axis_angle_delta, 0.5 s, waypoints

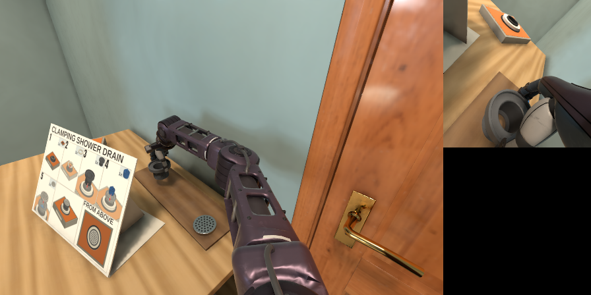R 583 -530 101, 1 0 -100, 94 -34 1, 74, tips 13 -3 105, 20 85 105, 4 82 105, -8 35 48, -18 35 44. Base. Head -62 29. Camera 94 -84 523, 41 -77 -49, -88 -47 0

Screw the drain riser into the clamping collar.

position: 0.3 -0.9 12.3; rotation: -0.39 -0.78 0.49 13.1; gripper: 5.9; thumb: 0.2 2.8 -0.1; index: -0.1 -1.3 0.2; middle: 0.0 -1.5 -0.1; ring: 0.0 0.0 0.0; little: 0.0 0.0 0.0
base: 0.0 0.0 0.0
